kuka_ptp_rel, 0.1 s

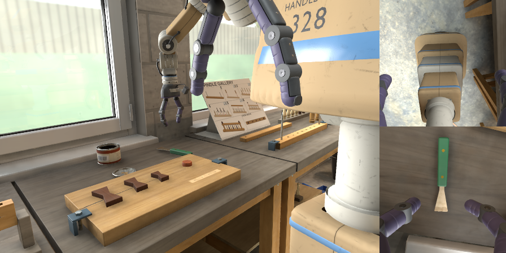R joints 48 119 -101 83 -42 24 43, 1 -715 134, 0 0 -100, 94 34 0, 56, tips 0 -36 146, 0 36 147. L joints 120 -13 -90 90 -82 29 -75, 283 -26 316, 0 0 -100, 0 -100 0, 126, tips 0 75 146, 0 -74 147. Torso joints 533. Base. Camera 480 197 338, -51 -83 -22, -85 53 -4

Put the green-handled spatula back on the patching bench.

R: PTP_REL {A1 -0.15, A2 0.02, A3 0.25, A4 0.14, A5 -0.17, A6 -0.11, A7 0.09}
R: GRIP(55.0)
